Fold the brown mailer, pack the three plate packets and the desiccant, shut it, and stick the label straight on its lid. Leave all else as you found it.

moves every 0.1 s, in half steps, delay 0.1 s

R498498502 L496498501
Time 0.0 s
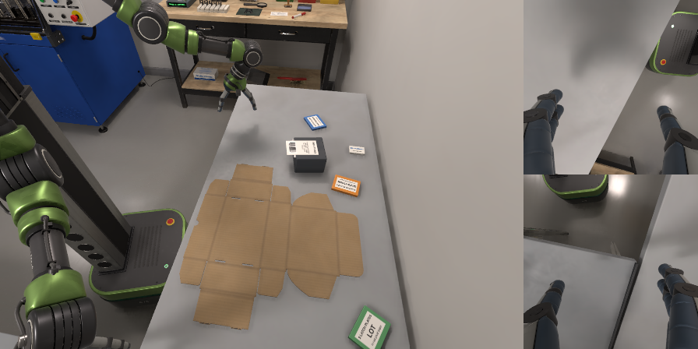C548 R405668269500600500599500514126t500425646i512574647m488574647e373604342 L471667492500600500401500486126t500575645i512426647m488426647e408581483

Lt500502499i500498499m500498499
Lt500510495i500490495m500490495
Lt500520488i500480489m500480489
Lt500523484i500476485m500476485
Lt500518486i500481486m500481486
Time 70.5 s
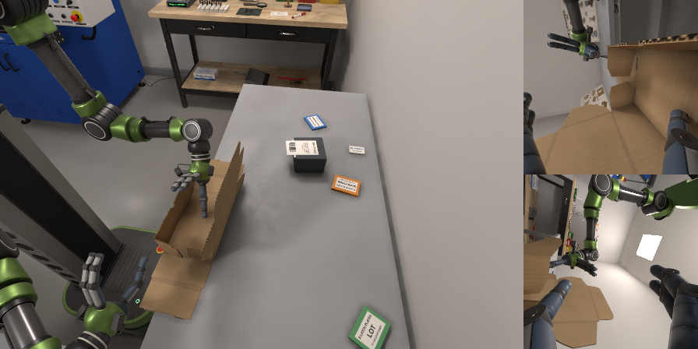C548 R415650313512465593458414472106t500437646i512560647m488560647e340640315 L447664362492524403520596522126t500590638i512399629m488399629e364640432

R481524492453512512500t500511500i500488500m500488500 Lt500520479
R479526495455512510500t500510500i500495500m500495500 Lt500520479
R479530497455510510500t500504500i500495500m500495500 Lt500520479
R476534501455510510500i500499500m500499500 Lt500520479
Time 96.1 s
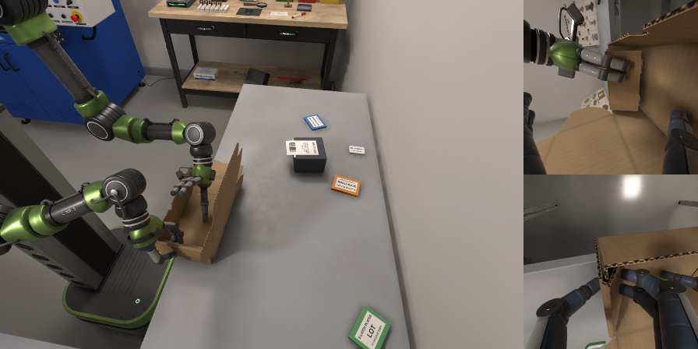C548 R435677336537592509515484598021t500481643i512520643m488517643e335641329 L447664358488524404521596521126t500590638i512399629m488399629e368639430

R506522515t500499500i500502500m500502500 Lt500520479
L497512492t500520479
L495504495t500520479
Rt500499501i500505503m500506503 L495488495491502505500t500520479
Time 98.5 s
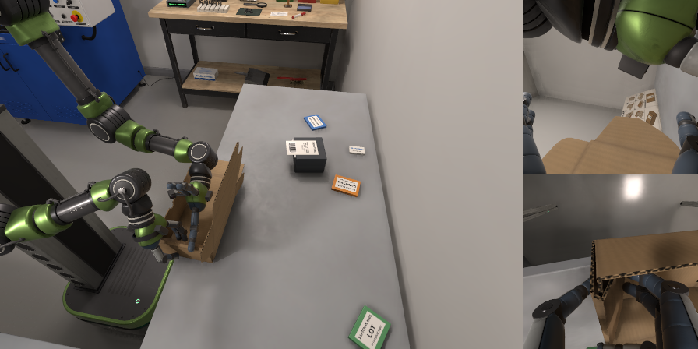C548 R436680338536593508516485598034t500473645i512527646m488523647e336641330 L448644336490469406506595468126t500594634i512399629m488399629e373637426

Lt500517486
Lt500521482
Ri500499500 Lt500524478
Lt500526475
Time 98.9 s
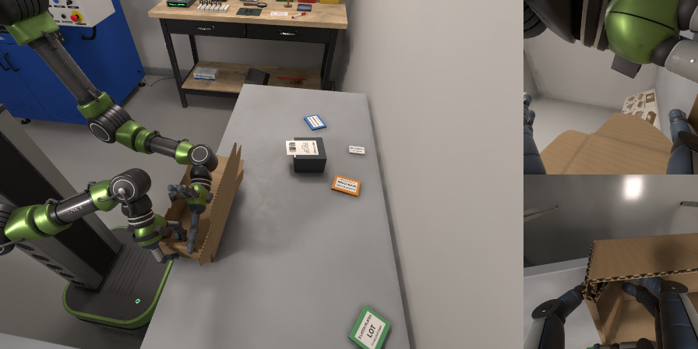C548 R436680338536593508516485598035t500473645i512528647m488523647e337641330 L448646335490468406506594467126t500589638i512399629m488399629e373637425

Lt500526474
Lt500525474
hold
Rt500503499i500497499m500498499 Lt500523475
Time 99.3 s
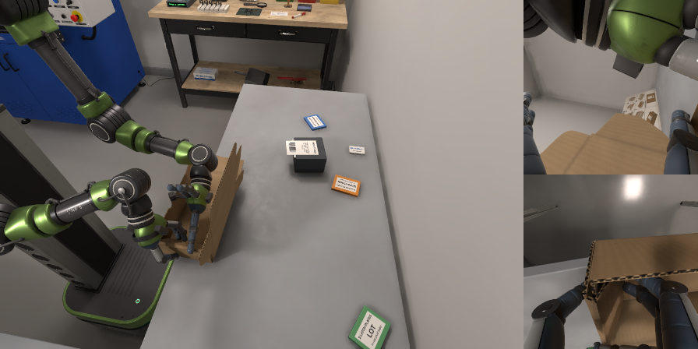C548 R436680338536593508516485598035t500473645i512528647m488523647e337641330 L448645335490467406506594467126t500592637i512399629m488399629e374637425

Rt500508498i500494498m500495498 Lt500522477
R501502496t500513496i500490497m500491497 Lt500521478
Rt500518495i500487497m500488497 Lt500520479
R499502496t500519494i500487497m500489497 Lt500519480
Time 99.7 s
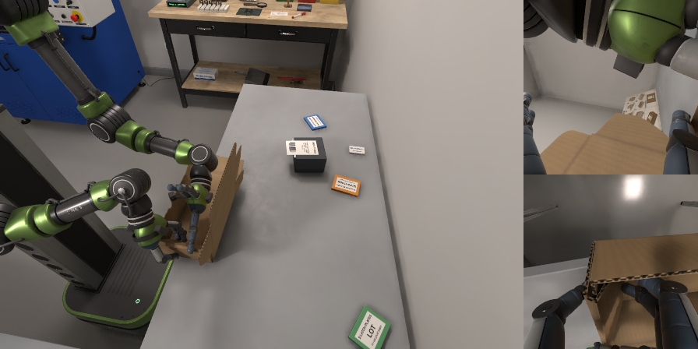C548 R436680338536593508516485598030t500475645i512524646m488520645e337641330 L448645335490467406506594467126t500592637i512399629m488399629e374637425

R500500498t500520493i500488497m500489497 Lt500519480
R500500498t500520492i500487496m500488496 L496518503t500519481
R500498498t500521490i500485494m500486494 Lt500519480
R499498496t500520491m500486494 Lt500518481
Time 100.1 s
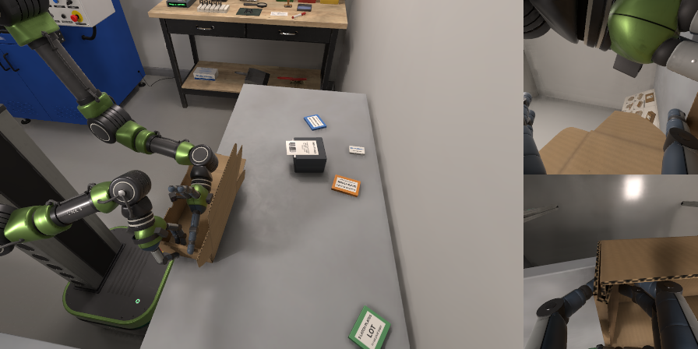C548 R436680337536593508516485598020t500481644i512520645m488516645e336641330 L448646335490468406506594467126t500588639i512399629m488399629e373637425

Rt500522490i500482493m500482493 Lt500522479
R497496496t500521491 Lt500523481
R497496496 Lt500524478
R499498494
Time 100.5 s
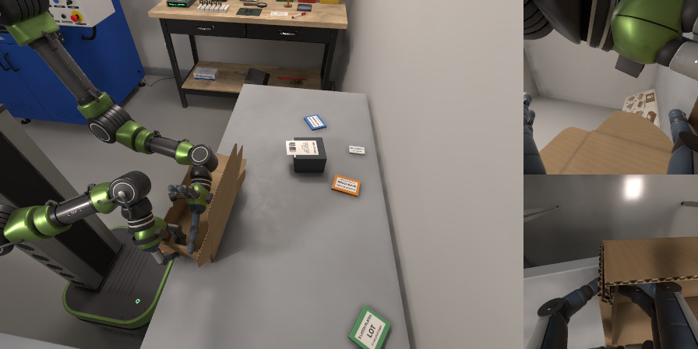C548 R436681336536593508516485598016t500483643i512518645m488515645e336641330 L448646335490468406506594467126t500589639i512399629m488399629e373637425

R499498494 L496518503t500521478
R499498494 Lt500520480
R497498494 Lt500519481
R497498492 Lt500519481
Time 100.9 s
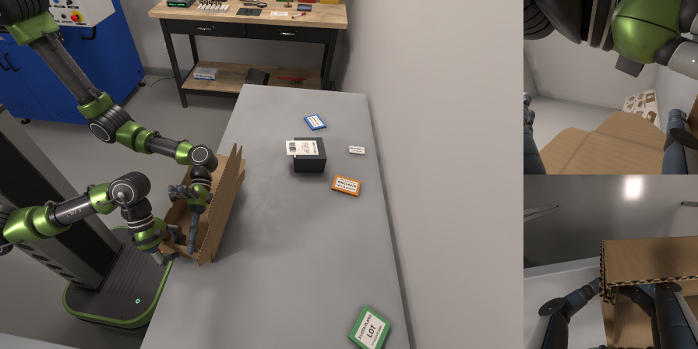C548 R436681336536593508515485598016t500484643i512519645m488515645e336641330 L448646335490468406506594467126t500588639i512399629m488399629e373637425

Lt500518482
Lt500522479
Rt500518492i500482493m500481492 Lt500524479
Lt500525477
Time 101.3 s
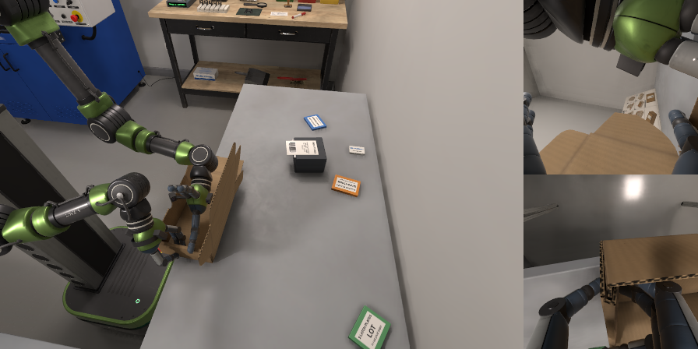C548 R436681335536593509515485598016t500484643i512518645m488516645e335641329 L448646335490468406506594467126t500588638i512399629m488399629e373637425

Lt500521479
Lt500519480
L496518503t500518481
L496512503t500518481
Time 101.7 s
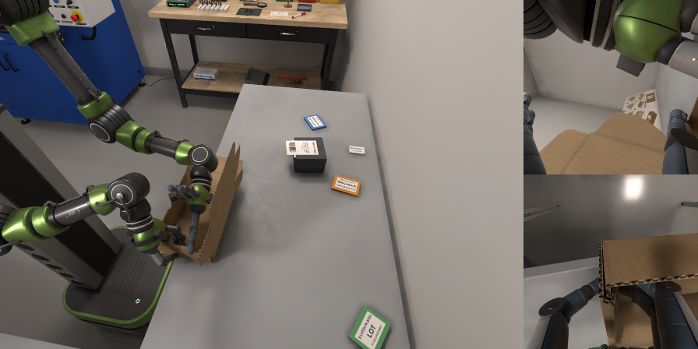C548 R436681335536593509515485598016t500484643i512518645m488516645e335641329 L448646335490468406506594467126t500589639i512399629m488399629e373637425

R500498498 L496506503t500518482
L496504503t500521480
L496500503t500523480
L496498503t500523478
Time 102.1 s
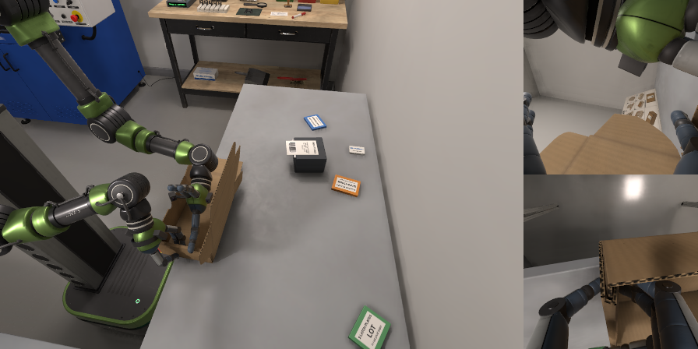C548 R436681335536593508515485598015t500484643i512518645m488516645e335641329 L448645335490468406506594467126t500590636i512399629m488399629e373637425

L496496503t500519479
L496496503t500515483
Lt500512485
L496500503t500510486
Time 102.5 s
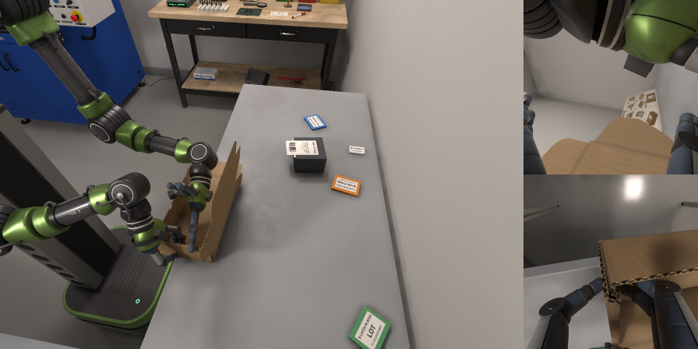C548 R436681335536593508515485598015t500484643i512518645m488516645e335641329 L448643335490468406506594468126t500599631i512399629m488399629e373637426

L496498503t500511486
Lt500511486
Lt500510486
Lt500509488
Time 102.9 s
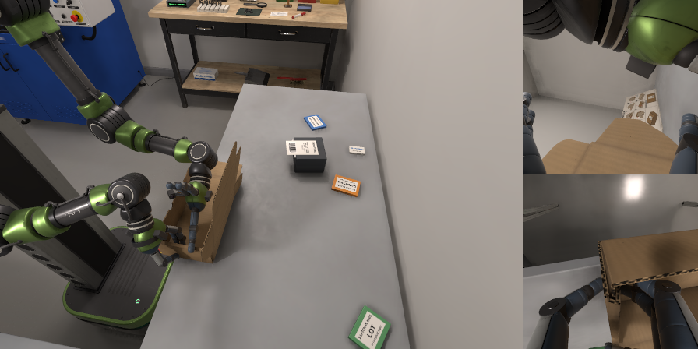C548 R436681335536593508515485598015t500484643i512518645m488516645e335641329 L448642335490468406506594468126t500600629i512399629m488399629e373637426

Lt500510488
Lt500508488
Lt500510486
Rt500517493m500480491 Lt500510487
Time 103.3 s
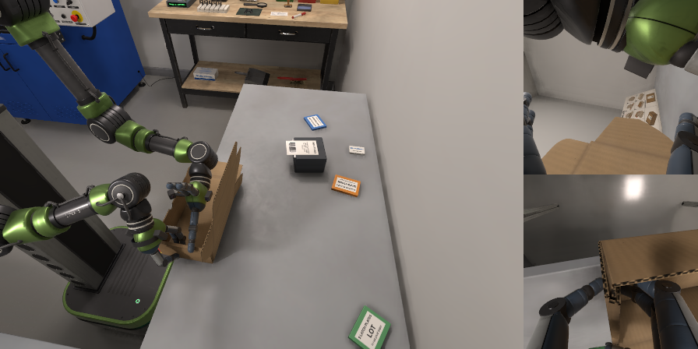C548 R436681335536593508515485598015t500485643i512517645m488516645e335641329 L448643335490469406505595468126t500599631i512399629m488399629e373637426

L499498504t500509488
L499486504t500508488
L500470516t500510487
L505462534t500508488
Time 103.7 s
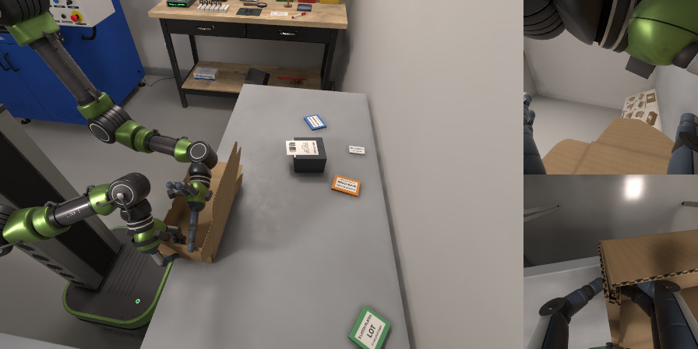C548 R436681335536593508515485598015t500485643i512517645m488516645e335641329 L448642335490469406505595468126t500601629i512399629m488399629e373637426

L508466561508500499500t500505492
L511478581516500496500t500502496
L508494592525502493500t500501498
L504508590535502491500t500497503
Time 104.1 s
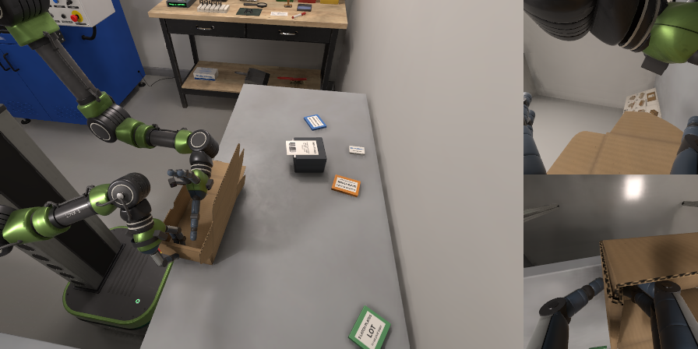C548 R436681335536593508516485598015t500485643i512518645m488515645e335641329 L449637343490472405506596471126t500607624i512399629m488399629e372638428

L498526575543504488500
L493544555547504488500
L488566532547504488500
L484586514547502488500
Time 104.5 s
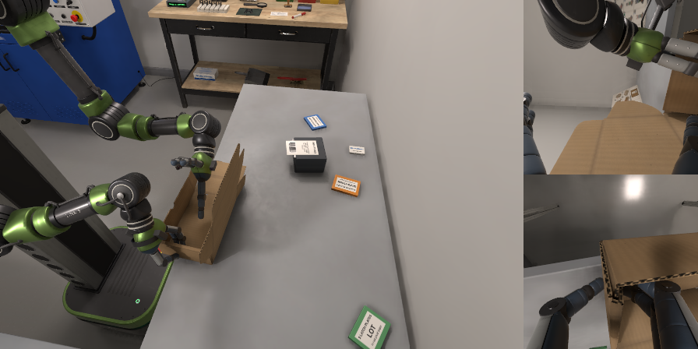C548 R436681335536593508516485598015t500485643i512518645m488515645e335641329 L450641355488493401511599491126t500604626i512399629m488399629e371638431

L482592502541502488500
L484588498531502492500
L490574497520502495500
L494560499
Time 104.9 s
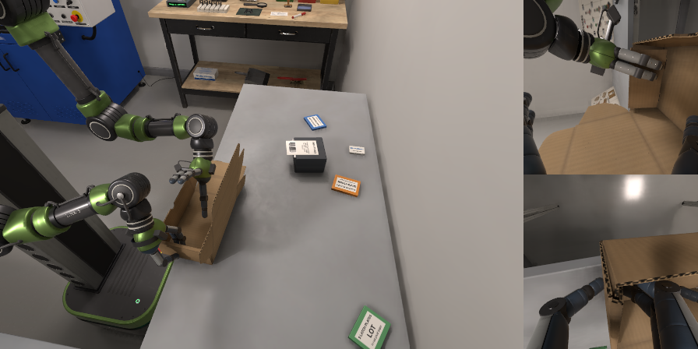C548 R436681335536593508516485598015t500485643i512518645m488515645e335641329 L447655357487516402517598514126t500604627i512399629m488399629e369639431

R498498500 L496546501
L498536500
R498496500506498497500 L496532499500500500500
R498492502516494496500 Lt500507493
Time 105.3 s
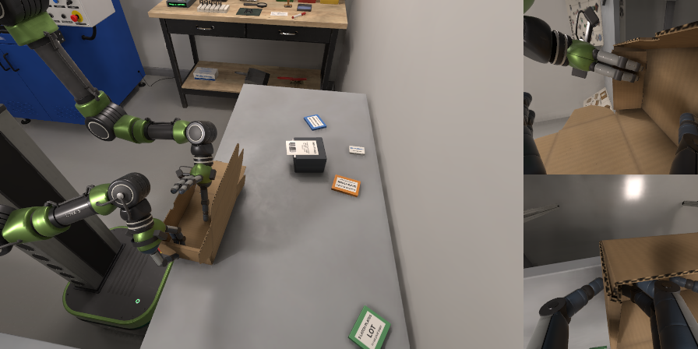C548 R436681335536593508516486598015t500484643i512517645m488515645e335641329 L447662358487522403519596519126t500597632i512399629m488399629e368639430

R498490502524492495500 Lt500511489
R498486500527490494500 L495520491t500514486
R498486498529488494500 Lt500517485
R497484496531488494500 Lt500519484
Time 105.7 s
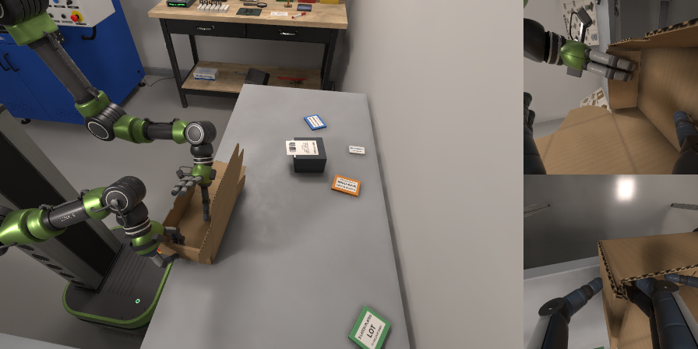C548 R436680335538591517512477596015t500483644i512516645m488513645e333641329 L447663358488525404520595522126t500592634i512399629m488399629e368639430

R497482496531488492500 Lt500521482
R497482496531488492500 Lt500521480
R497482494531488492500t500523491i500484493m500482492 Lt500522477
R497480494531488492500 Lt500523475
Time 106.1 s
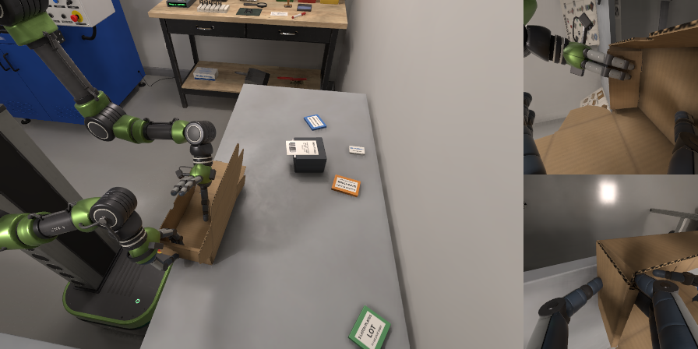C548 R435679335539586534506461592015t500481644i512515645m488513645e331642328 L447663358488525404520595522126t500594635i512399629m488399629e368639430

R497480494525490493500
Rt500525489m500482491 Lt500522475
Rt500527487m500483492 Lt500521476
Lt500520477
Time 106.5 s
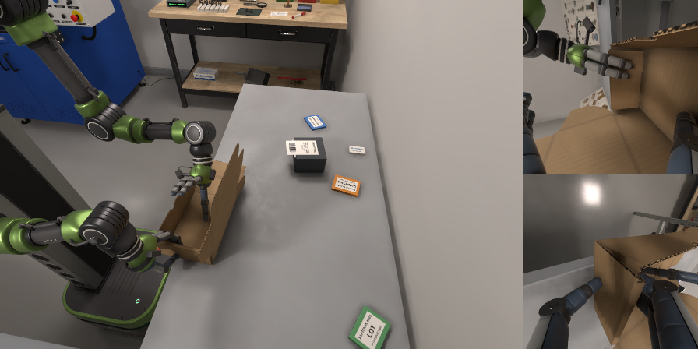C548 R435678335539579547500449586016t500480645i512515645m488513646e329642328 L447663357488525404519596522126t500596634i512399629m488399629e368639430

R500486500496502501500 Lt500519479
R500490502486506502500 Lt500518480
R503492504474510505500 Lt500517481
R503494504469512506500 Lt500515482
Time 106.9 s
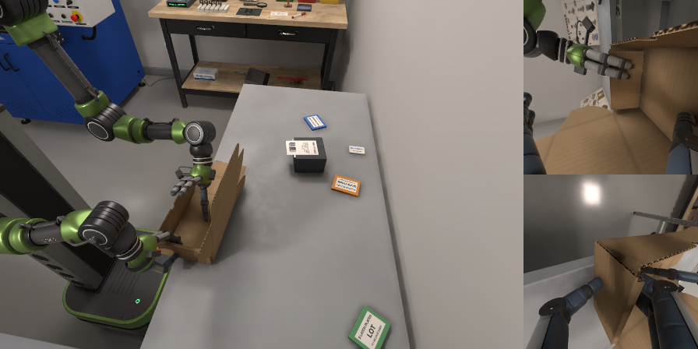C548 R435678335539580545501451587015t500482645i512515645m488513646e329642328 L447663357488525404519596522126t500596634i512399629m488399629e368639430

R503498506465512507500 Lt500514484
R505500505465512507500 Lt500513484
R505502505465512507500 Lt500513484
R504506503465514507500 Lt500515483
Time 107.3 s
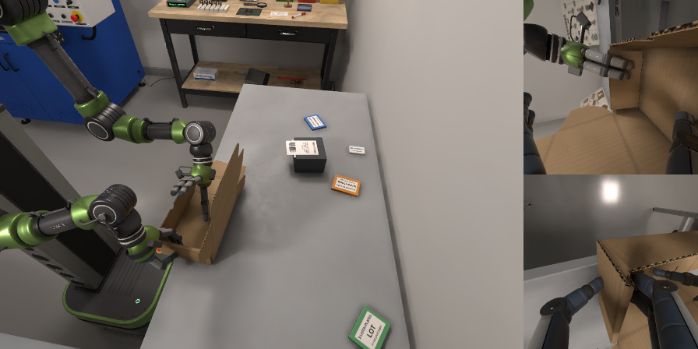C548 R435678335539588527508468594013t500483644i512514644m488512645e332642328 L447663358488525404520595522126t500594635i512399629m488399629e368639430

R504506503471512506500t500524488i500486495 Lt500516485
Lt500519482
Ri500488497m500486494 Lt500520479
Lt500521479
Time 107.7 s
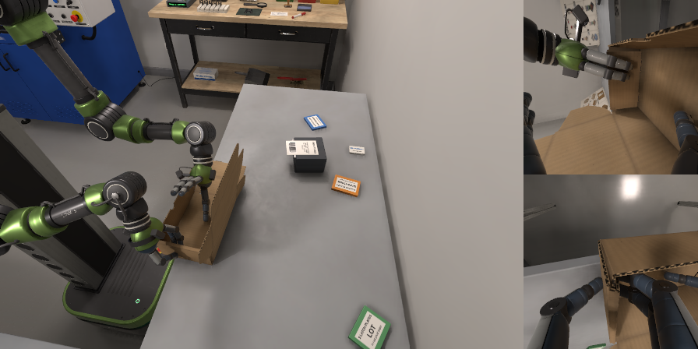C548 R435678335537592509515484597011t500483644i512513643m488511644e335641329 L447663358488524404520596522126t500593635i512399629m488399629e368639430

Lt500519479
Lt500519479
Rt500522490i500490497m500488496 L497520496t500517480
Rt500518492i500493498m500491497 L497512496t500516482
Rt500516493i500495499m500493498 L497500496t500516482
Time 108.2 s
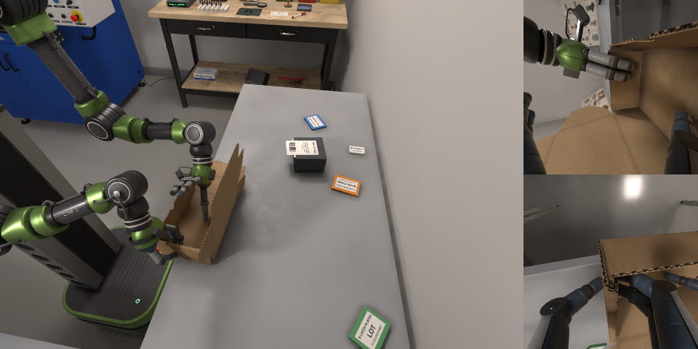C548 R435678335537593508516485598011t500483644i512513644m488511644e336641329 L447663357487524404520596521126t500594635i512399629m488399629e368639430

Rt500514494i500496499m500495498 L497478496491500505500t500516482
Rt500512495i500497499m500495499 L499454496487500506500t500516481
Rt500511496i500496499 L504428497479500507500t500513484
Rt500509497m500494499 L508410501471500508500t500509491
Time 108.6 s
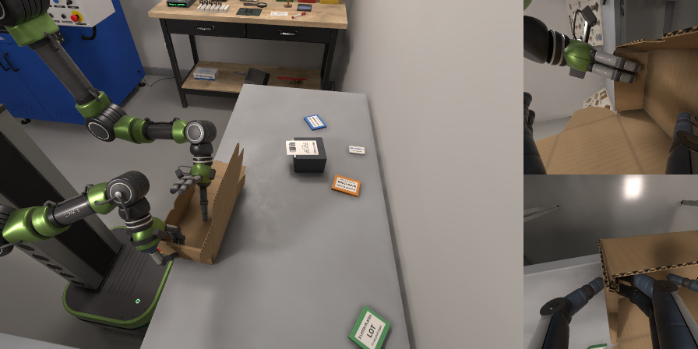C548 R436679335537593508516485598013t500484644i512515645m488513645e336641329 L447659357487521403518597518126t500598632i512399629m488399629e368639430

Ri500496499 L510404503463498509500t500502497
Rt500508497m500494498 L512406496457498512500t500502498
L509422481455498512500
Rm500495499 L507440459453498512500t500502498
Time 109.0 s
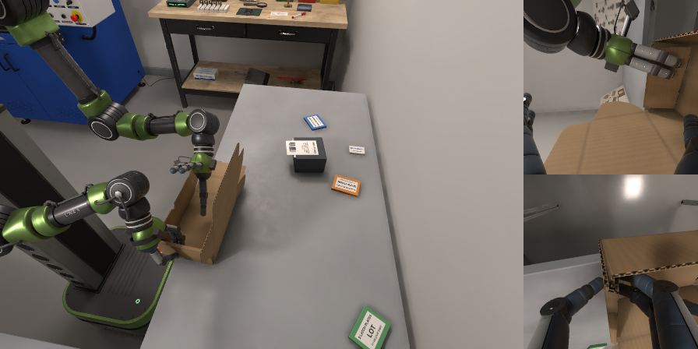C548 R436679335537593508516485598014t500483644i512515645m488513645e336641329 L449644357487501401513599500126t500601628i512399629m488399629e370638431

L502460441455498512500
L498474428457498510500
Ri500497499 L491488420467498508500
Rt500508497 L487500421478498505500
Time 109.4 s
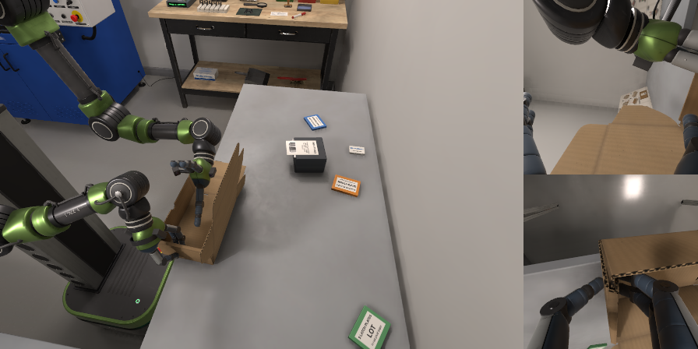C548 R436679335537593508516485598014t500483644i512515645m488513646e336641329 L450637347489477403507597476126t500600629i512399629m488399629e372638429

L487514431
L487524447
L492532467
R496506501 L494536485
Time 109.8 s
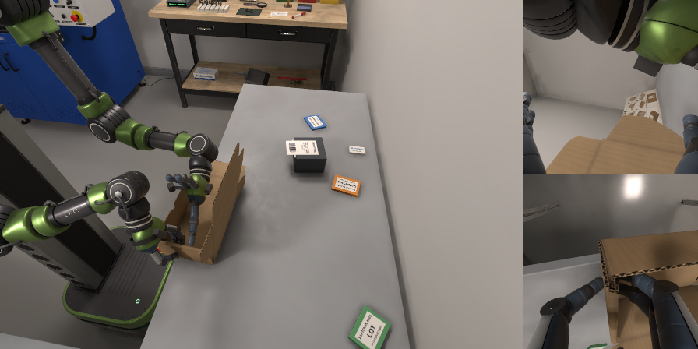C548 R436679335537593508516485598014t500483644i512516645m488514646e336641329 L448639337490470405505595469126t500600629i512399629m488399629e372637427

R496508501 L497534494
R496510501 L498532500
L498532500t500504497
R498512500 L498534500t500507494
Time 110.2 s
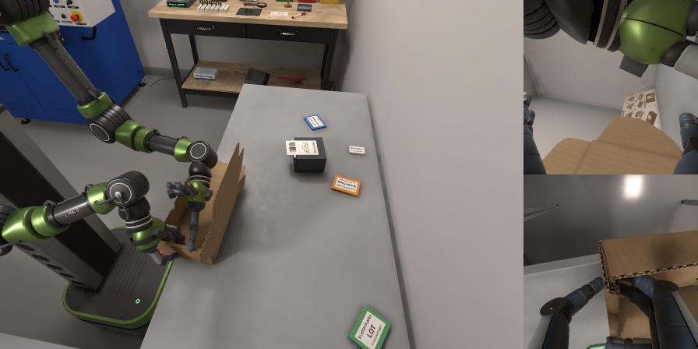C548 R436679335537592508516485598014t500484644i512516645m488514646e335641329 L448643336490469405506595469126t500596632i512399629m488399629e373637426

R498512500 L498532500t500511491
R498512500 L498528500t500516487
L498526500t500520484
Lt500523480
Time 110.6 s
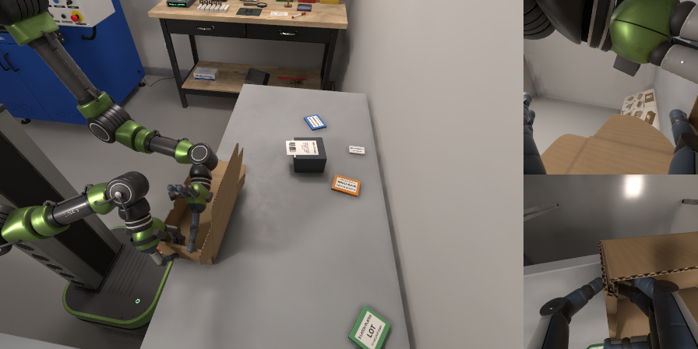C548 R436679335537592508516485598014t500484644i512516645m488513646e336641329 L448645336490469405506595468126t500589638i512399629m488399629e373637426

Lt500526476
Lt500528473
Lt500529470
Lt500531467
Lt500531466
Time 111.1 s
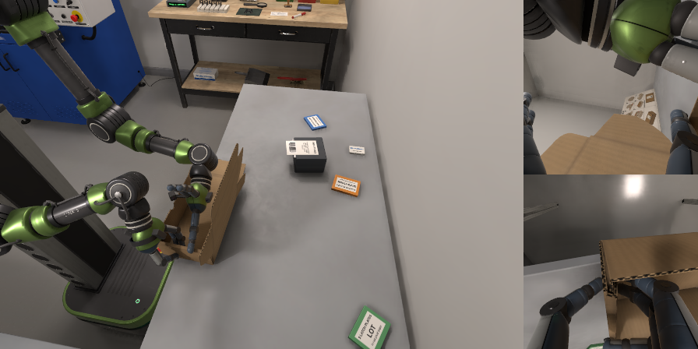C548 R436679335538592508516485598014t500484644i512516645m488513646e336641329 L448645336490469406506594468126t500591637i512399629m488399629e374637425

Lt500529467
Rt500514494i500491497m500488495 Lt500528469
Rt500523489i500484494m500482492
R498508500i500484494m500482492
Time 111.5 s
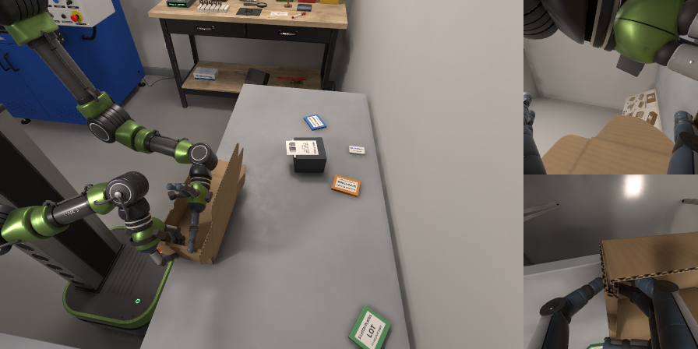C548 R436679335538592508516485598013t500484644i512515645m488513646e336641329 L448644336490468406506594467126t500594635i512399629m488399629e374637425

Lt500526470
Ri500487495 Lt500526471
hold
Lt500525472
hold
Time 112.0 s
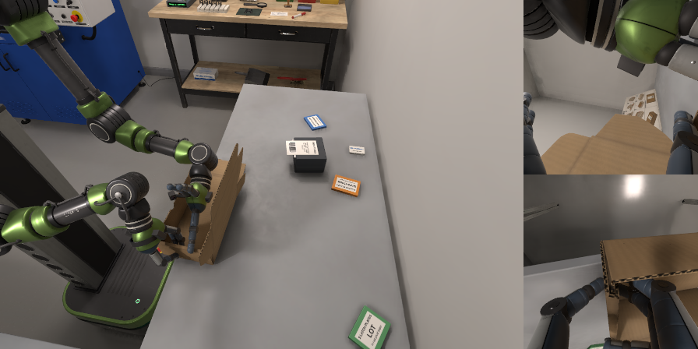C548 R436679335537592508516485598009t500485643i512512644m488511645e336641329 L448644335490468406506594467126t500594635i512399629m488399629e374637425

Lt500524473
Lt500523474
L498526500t500522476
L498524500t500520478
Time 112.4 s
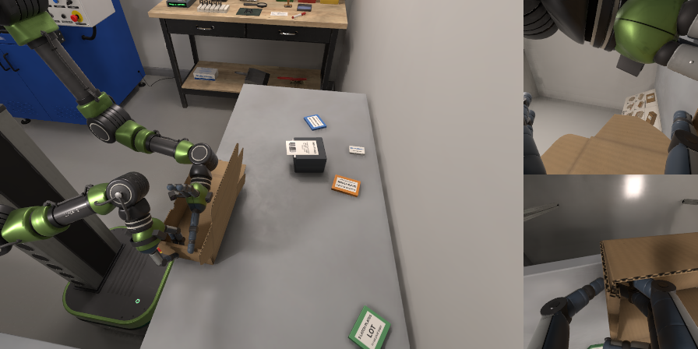C548 R436679335537592508516485598009t500486643i512512644m488511645e336641329 L448645335490468406506594467126t500593635i512399629m488399629e374637425

L498518502t500521477
L496514503t500520478
L496510503t500519479
L496506503t500517480
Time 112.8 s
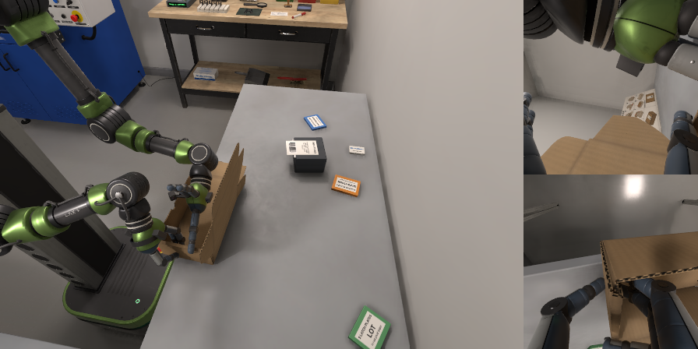C548 R436680335537593508516485598008t500486643i512512644m488511645e336641329 L448645335490469406506595468126t500594635i512399629m488399629e373637425

L497502504t500516482
L497498504502500502500t500513484
L497494504t500512486
L497492504t500513484
